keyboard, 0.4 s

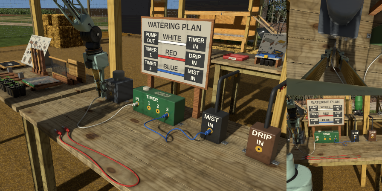R -234 469 1327, 10 99 10, 72 0 -69, 13. Base. Camera 538, 0 34 94, 100 -1 0

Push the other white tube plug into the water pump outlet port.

> d7 w7 x13
